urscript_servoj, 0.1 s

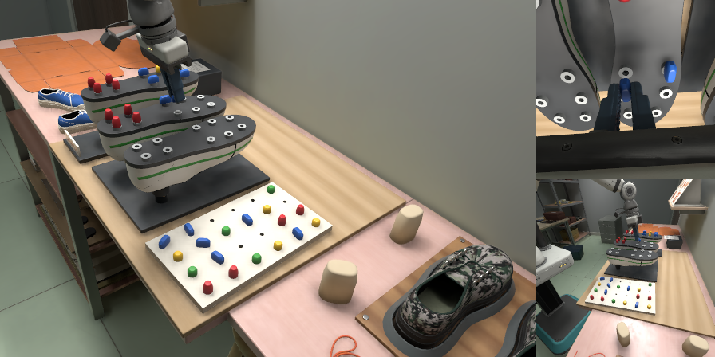R joints -39 32 87 -7 49 26, 566 385 193, 23 7 -97, -29 96 0, 11. Torso joints 465. Camera 407 -384 558, 36 72 -59, 92 -39 9
servoj([-0.6815, 0.5588, 1.5111, -0.1199, 0.8560, 0.4566])
rq_move(230)
set_torso([0.465])

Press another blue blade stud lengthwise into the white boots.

servoj([-0.6823, 0.5586, 1.5112, -0.1159, 0.8552, 0.4543])
rq_move(255)
